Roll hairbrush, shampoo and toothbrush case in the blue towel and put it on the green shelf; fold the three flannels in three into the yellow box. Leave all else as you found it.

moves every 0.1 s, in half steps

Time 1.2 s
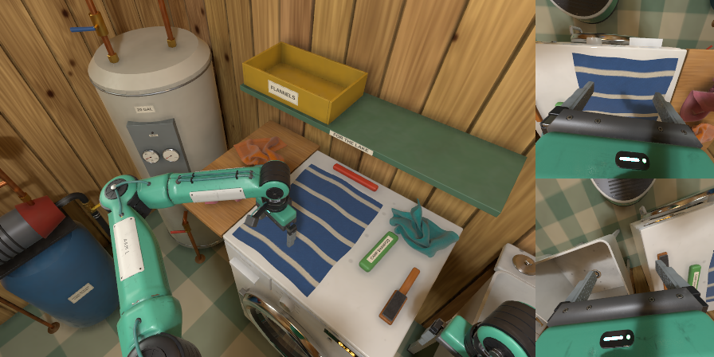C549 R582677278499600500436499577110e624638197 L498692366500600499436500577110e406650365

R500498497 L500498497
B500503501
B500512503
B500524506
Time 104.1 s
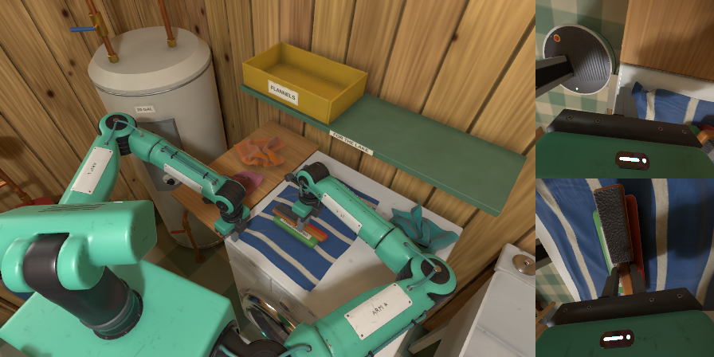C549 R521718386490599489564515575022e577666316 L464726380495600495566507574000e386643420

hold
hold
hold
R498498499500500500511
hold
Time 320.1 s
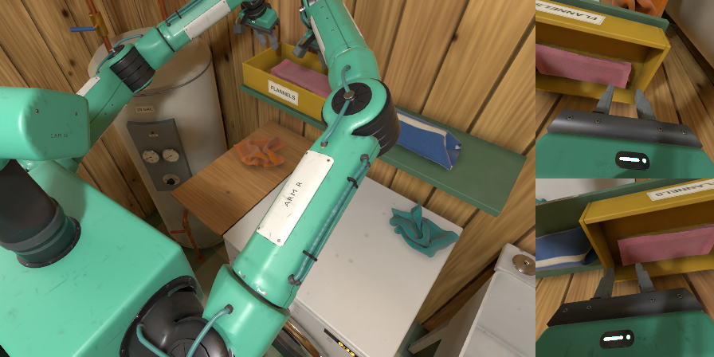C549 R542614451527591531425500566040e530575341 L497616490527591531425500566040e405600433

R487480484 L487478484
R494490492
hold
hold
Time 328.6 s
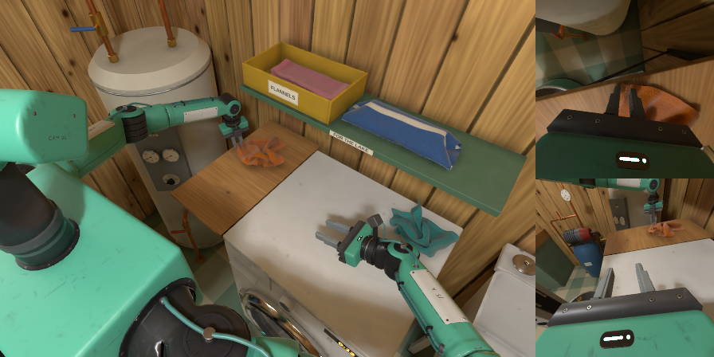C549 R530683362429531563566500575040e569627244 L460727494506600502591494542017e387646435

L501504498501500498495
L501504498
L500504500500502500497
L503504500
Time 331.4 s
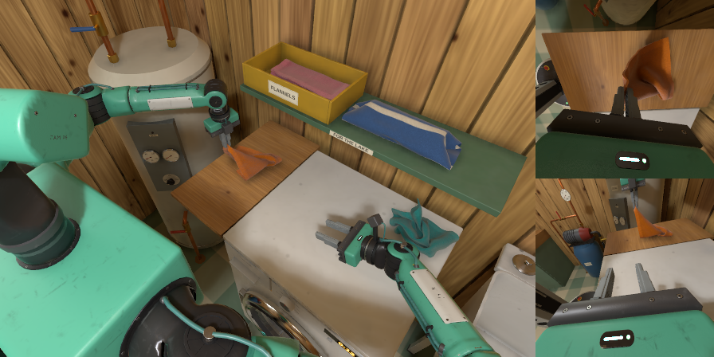C549 R530683362429531563566500575040e569627244 L456689454502600502580497559004e362631440

L505440460499492502500e507472504
L506442461499492502500e513478503
L508442462499492502500e516480503
L509442461497492500500e516476503
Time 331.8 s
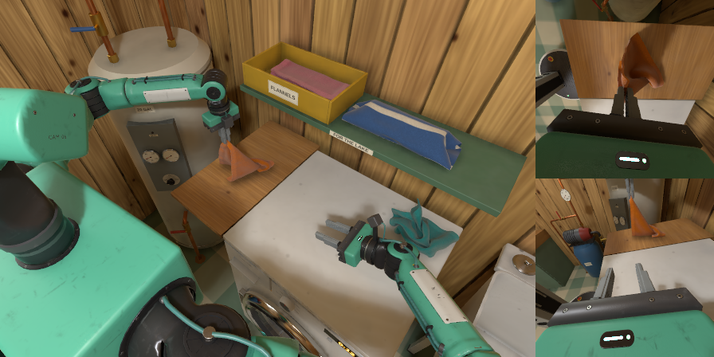C549 R530684362429531563566500575040e569627244 L458676446501600501577499564004e364626441

L512440461497492500500
L513442459499492502500
L515444460499492502500
L518446460
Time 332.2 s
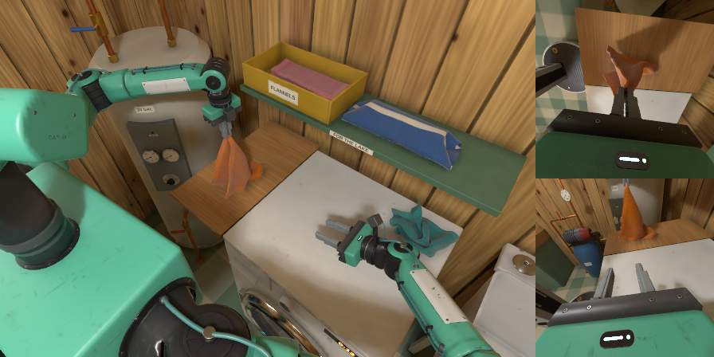C549 R530683362429531563566500575040e569627244 L461665438500600501573500568004e369620441

L519448458500496500500
L520448460500494500500
L522448458498494499500
L525448458498496499500e538460495
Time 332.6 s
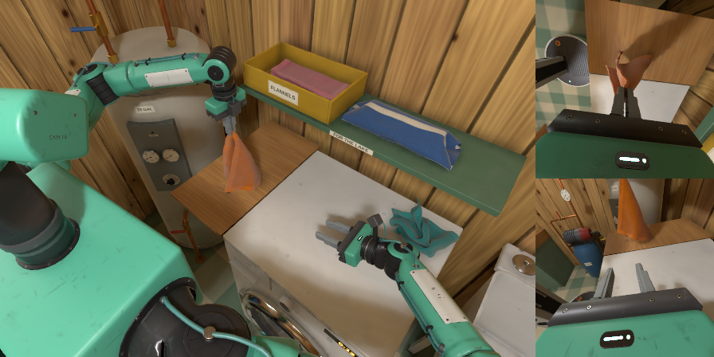C549 R530683362429531563566500575040e569627244 L467652428500600500570500571004e376615441

L524452455500496500500e534444494
L527452455500494500500e538452492
L529454456500494500500e545466490
L531460456500496500500e549476488
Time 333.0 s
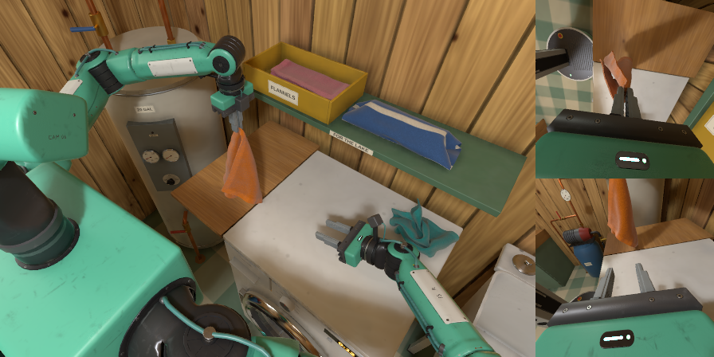C549 R530684362429531563566500575040e569627244 L473642419500600500568500573004e384605440

L536462454498496499500e547458484
L537466453e544450482
L537470453e551462480
L540474452e556476479
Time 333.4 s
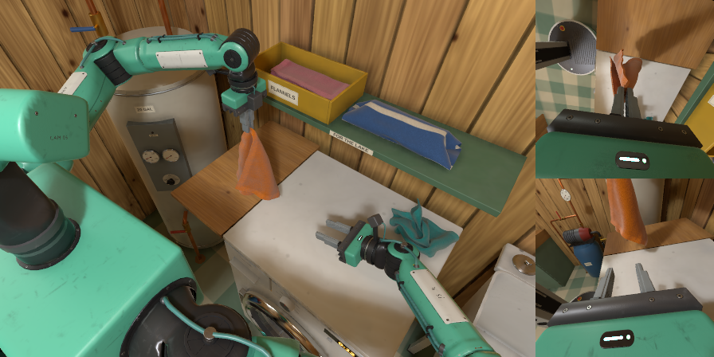C549 R530683362429531563566500575040e569627244 L482634409500600500567500575004e394596436

L540478455
L532484464
L519490477
L506494489
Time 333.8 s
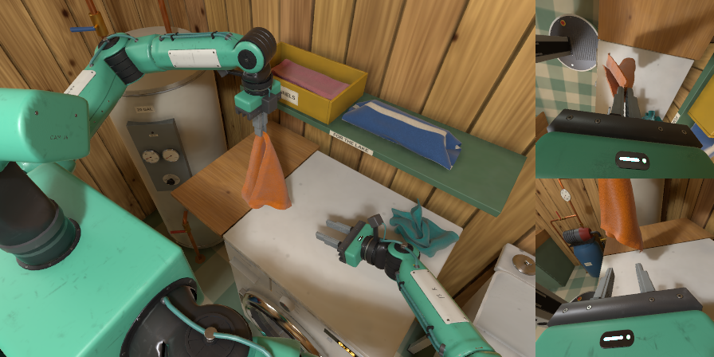C549 R531684362429531563566500575040e569627244 L490631401500600500567500575004e404593432

L498496496
hold
hold
hold
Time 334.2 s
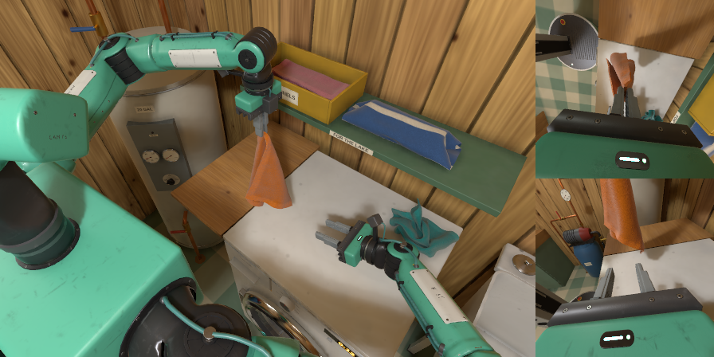C549 R530683362429531563566500575040e569627244 L491631401500600500567500575004e404593432

hold
hold
hold
hold
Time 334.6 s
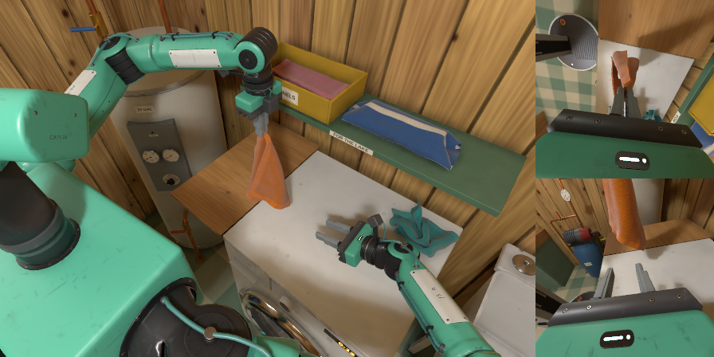C549 R531684362429531563566500575040e569627244 L491631401500600500567500575004e404593432

hold
hold
hold
hold
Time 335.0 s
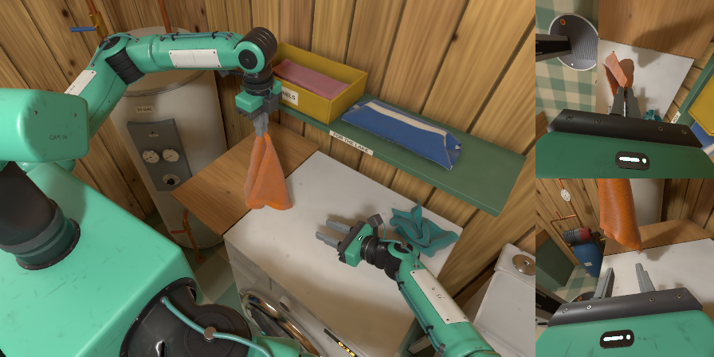C549 R530684362429531563566500575040e569627244 L491631401500600500567500575004e404593432

hold
hold
hold
hold
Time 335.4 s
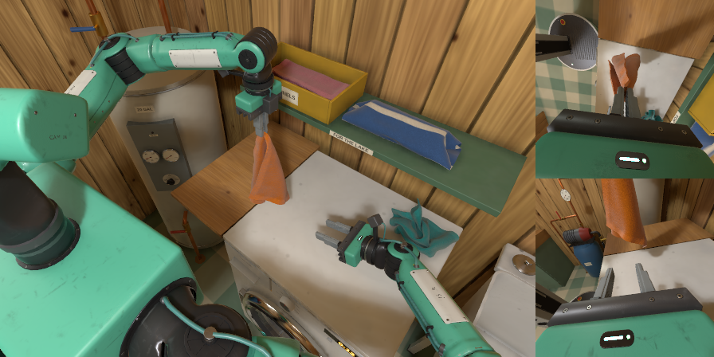C549 R530684362429531563566500575040e569627244 L491631401500600500567500575004e404593432

hold
hold
hold
hold
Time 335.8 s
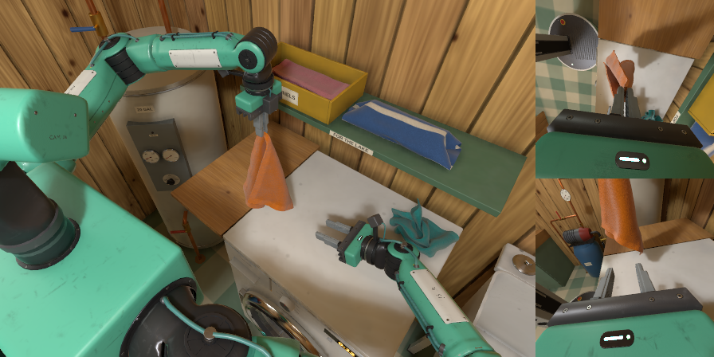C549 R530684362429531563566500575040e569627244 L491631401500600500567500575004e404593432

hold
hold
hold
hold
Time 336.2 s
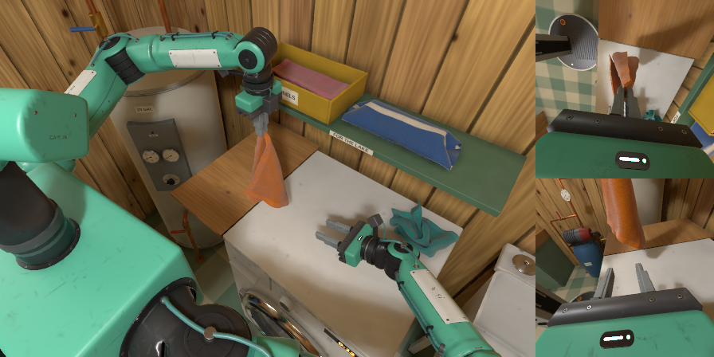C549 R530684362429531563566500575040e569627244 L491631401500600500567500575004e404593432

hold
hold
hold
hold
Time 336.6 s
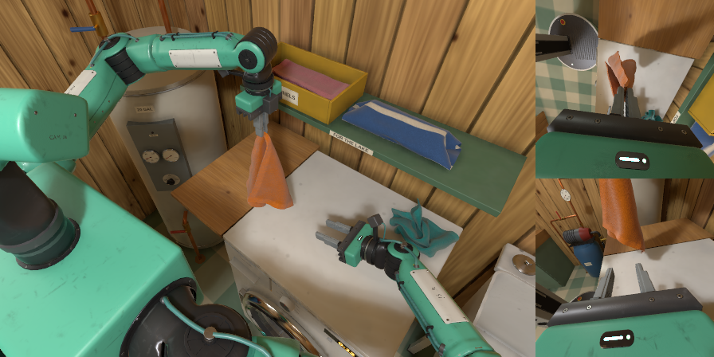C549 R530684362429531563566500575040e569627244 L491631401500600500567500575004e404593432

hold
hold
hold
hold
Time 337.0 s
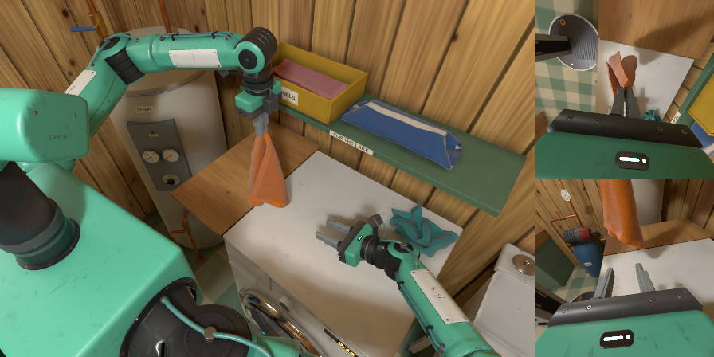C549 R530684362429531563566500575040e569627244 L491631401500600500567500575004e404593432

hold
hold
hold
hold
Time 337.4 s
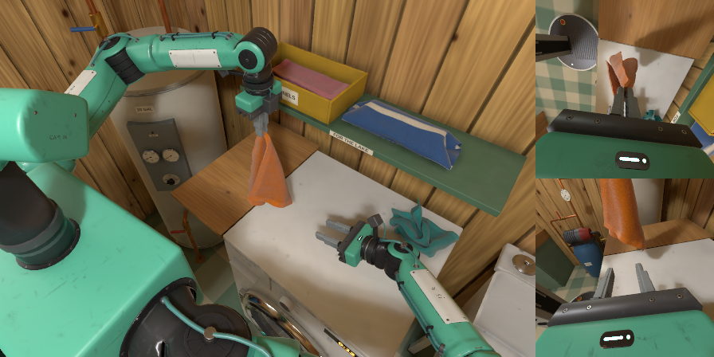C549 R530684362429531563566500575040e569627244 L491631401500600500567500575004e404593432

hold
hold
hold
hold
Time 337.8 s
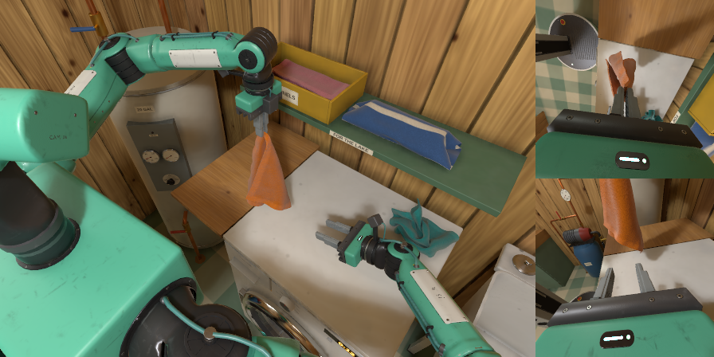C549 R530684362429531563566500575040e569627244 L491631401500600500567500575004e404593432

hold
hold
hold
hold
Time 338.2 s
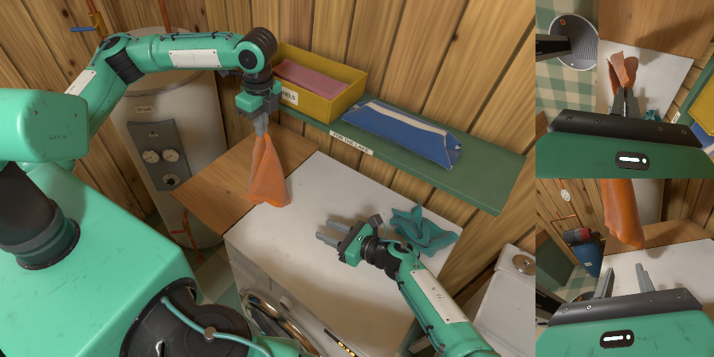C549 R530684362429531563566500575040e569627244 L491631401500600500567500575004e404593432

hold
hold
hold
hold
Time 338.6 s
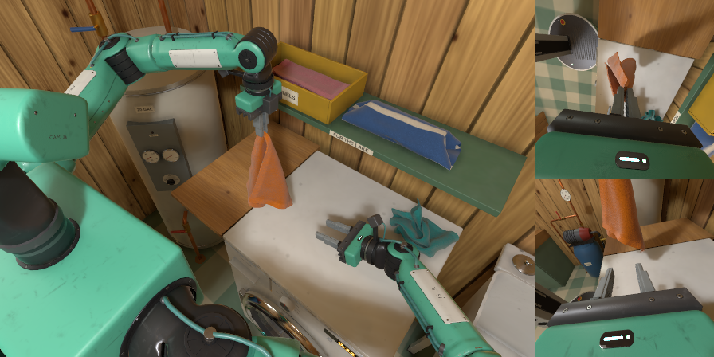C549 R530684362429531563566500575040e569627244 L491631401500600500567500575004e404593432

hold
hold
hold
hold
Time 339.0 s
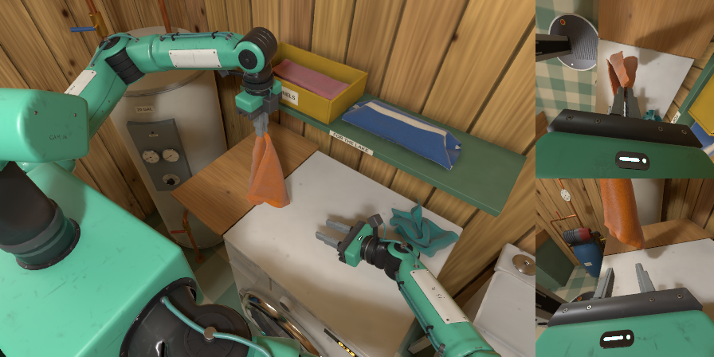C549 R530684362429531563566500575040e569627244 L491631401500600500567500575004e404593432

hold
hold
hold
hold
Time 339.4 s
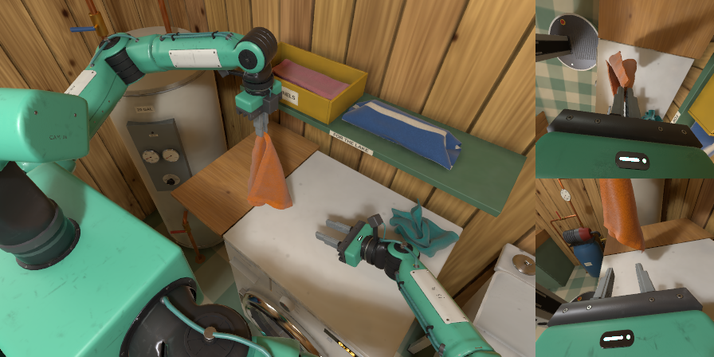C549 R530684362429531563566500575040e569627244 L491631401500600500567500575004e404593432

hold
hold
hold
hold
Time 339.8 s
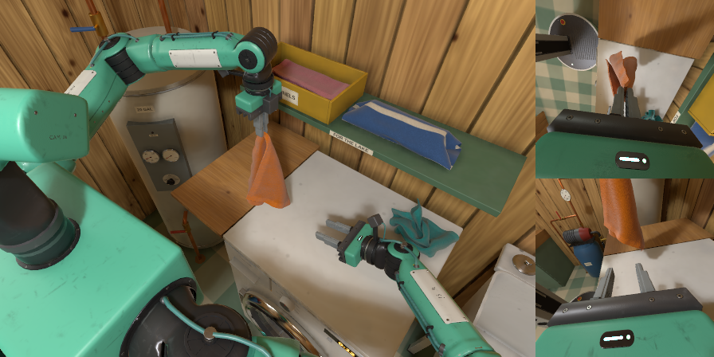C549 R530684362429531563566500575040e569627244 L491631401500600500567500575004e404593432

hold
hold
hold
hold
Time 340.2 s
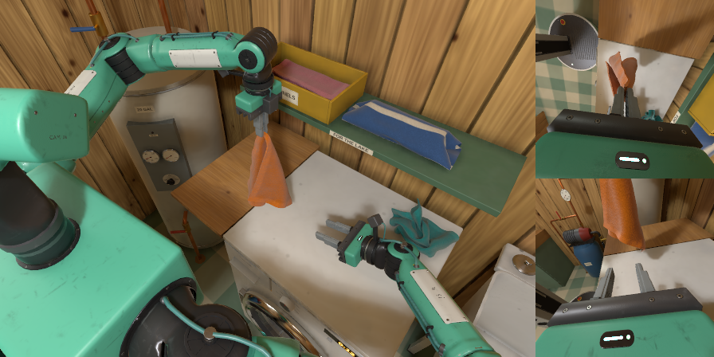C549 R530684362429531563566500575040e569627244 L491631401500600500567500575004e404593432

hold
hold
hold
hold
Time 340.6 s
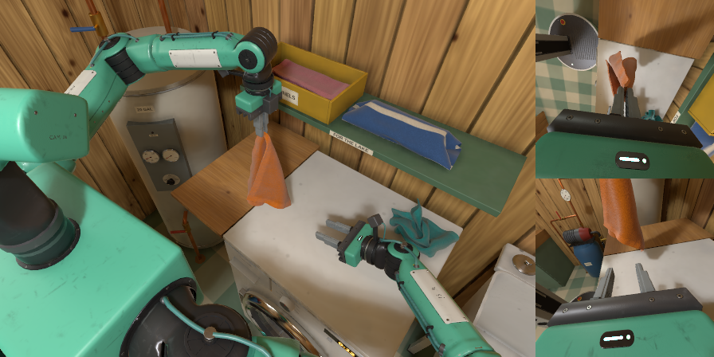C549 R530684362429531563566500575040e569627244 L491631401500600500567500575004e404593432

hold
hold
hold
hold
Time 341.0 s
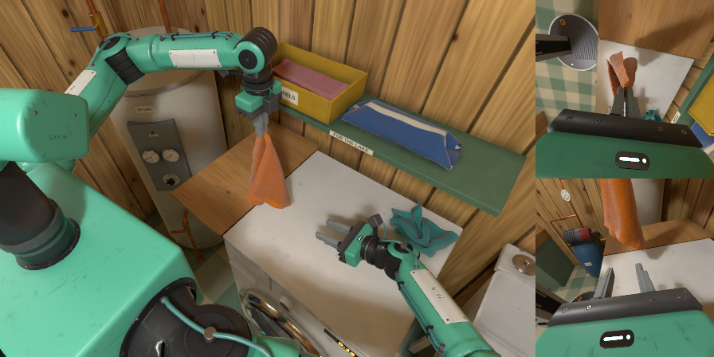C549 R530684362429531563566500575040e569627244 L491631401500600500567500575004e404593432

hold
hold
hold
hold
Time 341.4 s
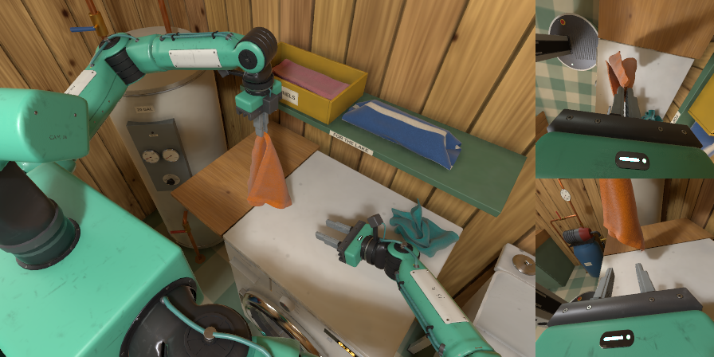C549 R530684362429531563566500575040e569627244 L491631401500600500567500575004e404593432

hold
hold
hold
hold
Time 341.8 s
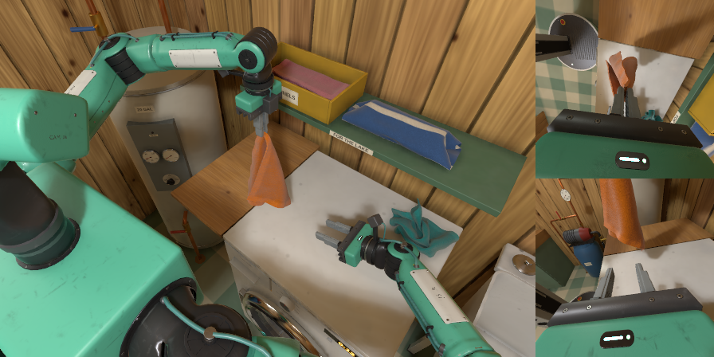C549 R530684362429531563566500575040e569627244 L491631401500600500567500575004e404593432

L497498500500492500500
R496498502 L496498502500484500500
R495498503502502501500 L494498501500480500500
R495498503 L494500501500476500500
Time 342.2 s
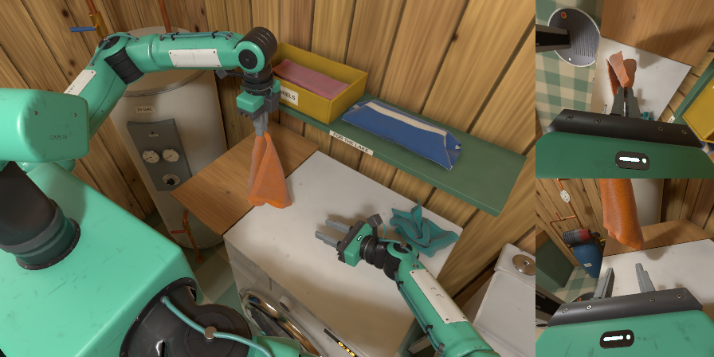C549 R530684363429530564567500574040e569627244 L490631401500600500557500582004e404593432

R495498503502502501500 L494500501500474500500
R495498503502502501500 L494500501500474500500
R493498502502502501500 L494500501500474500500
R493498502502502501500 L494498501501474498500
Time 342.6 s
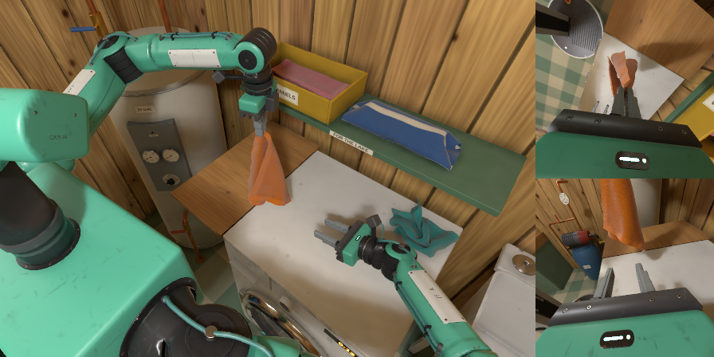C549 R530684364430529565568500573040e569628244 L490631401500600500540500592004e403592432

R495498503502502501500 L494498501501474498500e496492499
R495498503502502501500 L494500501500476500500
R495498503502502501500 L494500501500476500500
R495498503502504501500 L496498502500474500500
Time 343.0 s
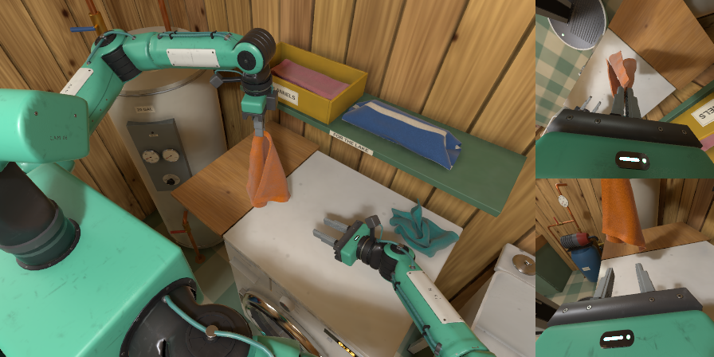C549 R529684365431527567569500572040e569629245 L490632402500600501522499598004e402591432

L496498502500474500500
R496498502 L494500501500474500500
R495498503503502500500 L494500501498474499500
R495498503 L494500501498474499500
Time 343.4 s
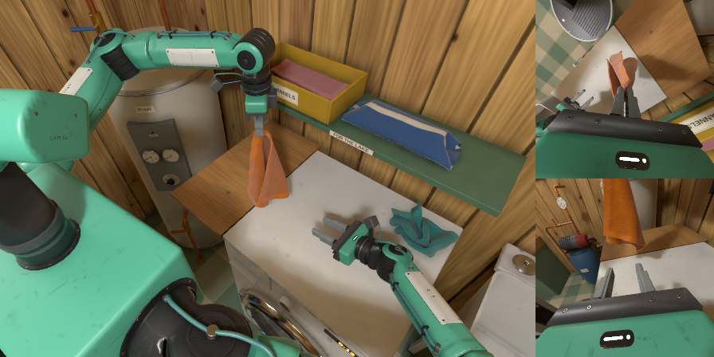C549 R528684365432526568571500571040e569629244 L489632402500600500502500600004e402590432

R495498503502502501500 L494500501500474500500
R495498503502504501496 L494498501501474498500e500490497
R495498503 L496498502501474498500
R496498502502502501500 L494498501500474500500
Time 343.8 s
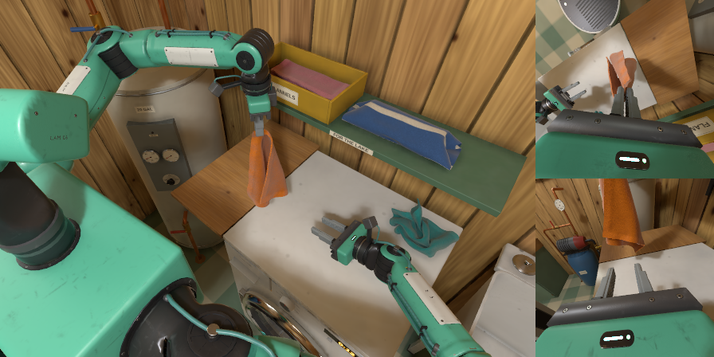C549 R528684366433525570572500570036e569630244 L489632402500600501483499598004e401589432

R495498503502502501500 L494500501500474500500
R495498503502502501500 L496500502500474500500
R495498503502502501500 L496500502500476500500
R495498503502502501500 L494500501500476500500
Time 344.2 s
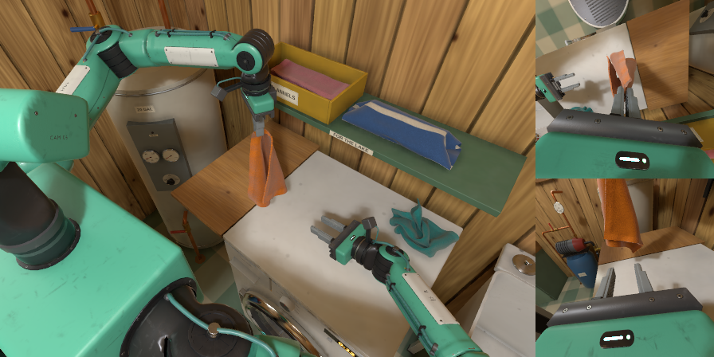C549 R528684367434524571573500568036e569631245 L489632403500600501464499593004e401588432

R495498503502502501500 L494498501500474500500
R493498502502502501500 L494498501498474499500
R493498502502502501500 L494498501500474497500e496492499
R495498503502502501500 L494500501501474498500
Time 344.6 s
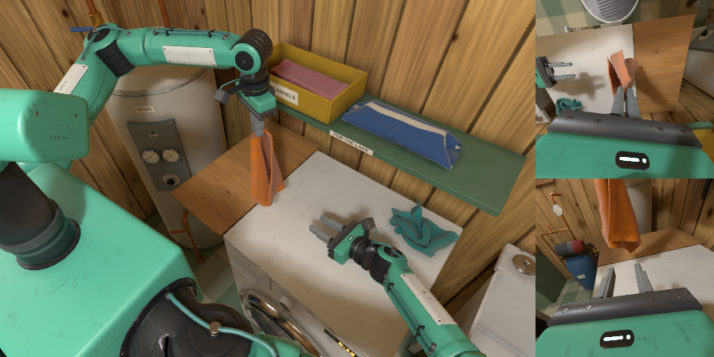C549 R527684368434522572574500567036e568631245 L488633403500600501446500584004e400587432

R495498503502502501500 L494498501500474500500
R496498502502504501500 L494500501500474500500
R495498503 L496500502500474500500
R495498503 L496500502500474500500
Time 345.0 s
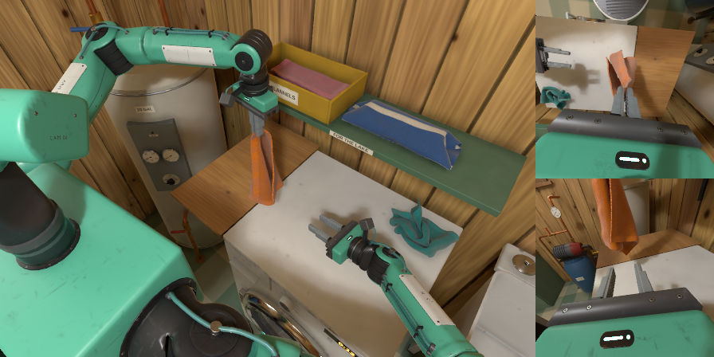C549 R527684368436521574575500566036e568632245 L488633404500600500431499572004e399586432

R495498503502502501500 L496498502500474500500
R495498503 L494498501500474500500
R495498503502502501500 L494500501500476500500
R495498503502504501497 L494500501501476498500
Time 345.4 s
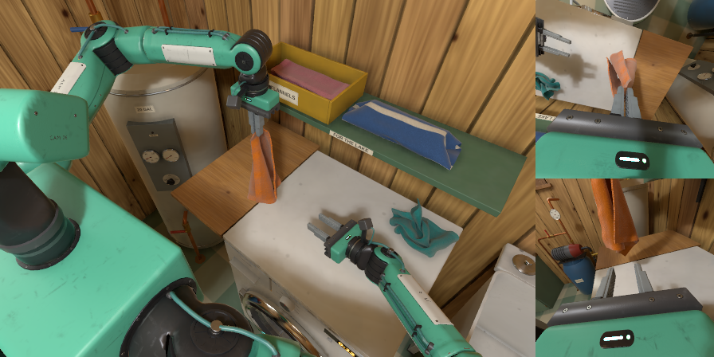C549 R526684369436519575576500565036e568633245 L488633404499600500420499560004e399586432

L494500501501474498500e497492497
R496498502503502500500 L494498501500474500500
R495496503503502500500 L494498501498474499500
R495498503502502501500 L496500502498474499500
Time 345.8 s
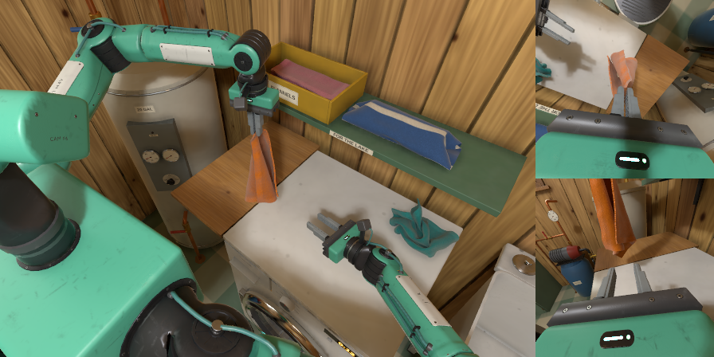C549 R525684370438518576578500563033e568634245 L487633404500600500409500541004e398584431

L496500502500480500500
R496498502 L496498499500488500500
R497498500500502500500 L496498499500494500500
hold
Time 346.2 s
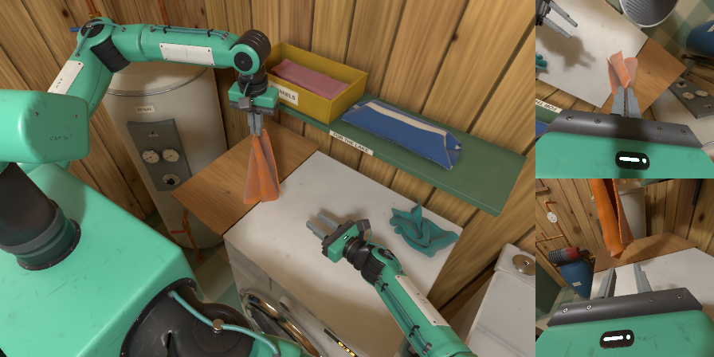C549 R525684370439518577578500562033e568635245 L487633404500600500406499533004e398584431

hold
hold
hold
hold
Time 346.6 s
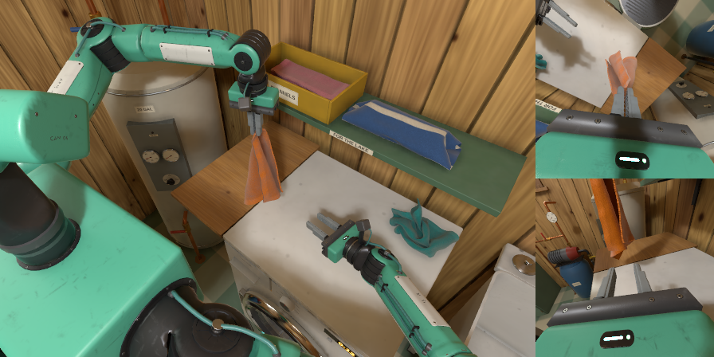C549 R525684370439518577578500562033e568635245 L487633404500600500406499533004e398584431

hold
hold
hold
hold
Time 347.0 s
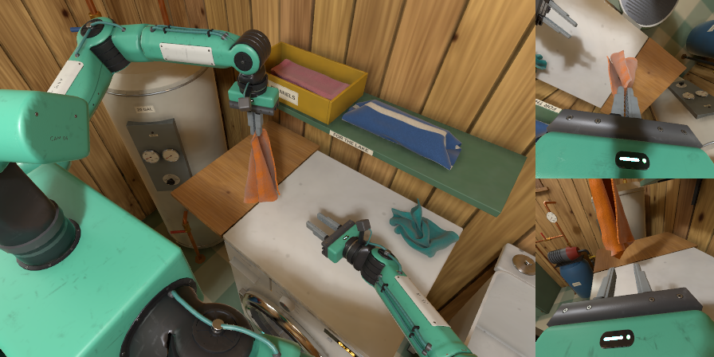C549 R525684370439518577578500562033e568635245 L487634404500600500406499533004e398584431

hold
hold
hold
L496498499
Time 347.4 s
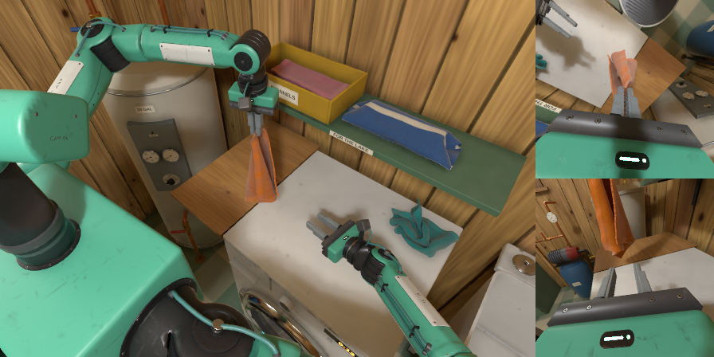C549 R525684370439518577578500562033e568635245 L487634404500600500406499533004e398584431

hold
hold
hold
hold
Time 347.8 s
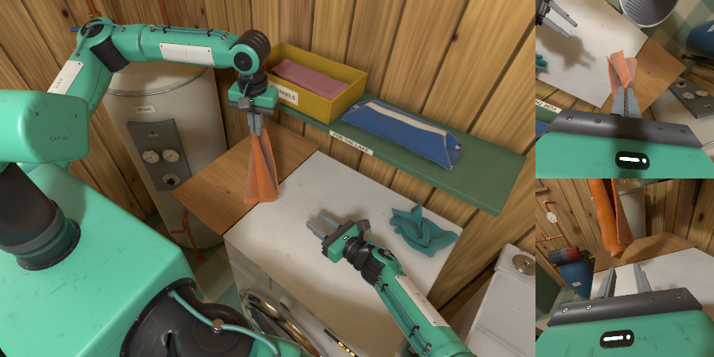C549 R525684370439518577578500562033e568635245 L487634404500600500406499533004e398584431

hold
hold
hold
hold
